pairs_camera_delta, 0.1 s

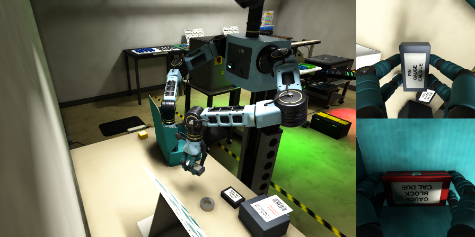R -44 140 1198, 1 89 45, 34 42 -84, 106, tips 19 -61 131, 19 61 131, -19 61 131, -19 -61 131. L 63 192 892, 1 89 46, 63 -36 69, 35, tips 19 25 130, 19 -26 131, -19 -26 131, -19 25 130. Base. Camera 689, -1 -89 -46

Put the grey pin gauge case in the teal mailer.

R: position x=+0 y=-15 z=-7 grip=-1 thumb thumb_x=+0 thumb_y=-1 thumb_z=+0 index index_x=+0 index_y=+0 index_z=+0 middle middle_x=+0 middle_y=+0 middle_z=+0 ring ring_x=+0 ring_y=+0 ring_z=+0 | L: position x=+8 y=-5 z=+9 rotation rx=+0.1 ry=+1.4 rz=+0.6 grip=-15 thumb thumb_x=+0 thumb_y=-27 thumb_z=-11 index index_x=+0 index_y=+46 index_z=-29 middle middle_x=+0 middle_y=+45 middle_z=-28 ring ring_x=+0 ring_y=-43 ring_z=-25 | base forward=+0 left=+0 turn_left=+0.0
